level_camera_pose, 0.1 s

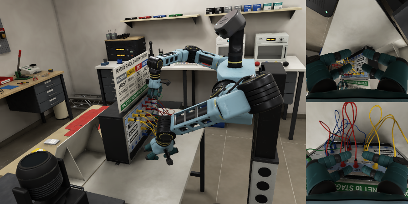R -31 501 1254, -8 99 11, -33 7 -94, 19, tips 19 -18 109, 19 18 109, -19 18 109, -19 -18 109. L -22 562 789, -16 84 52, -96 0 -29, 21, tips 19 18 109, 19 -19 109, -19 -19 109, -19 19 109. Base. Camera 1607, -3 38 92, 100 8 0
R492625563492599511467507406019t500500500i500500500m500500500r500500500 L495641447484584552404500471021t500500500i500500500m500500500r500500500 B500500500

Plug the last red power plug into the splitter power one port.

R501611557459590517466502406020 L495640447484584552404499471020m500501500
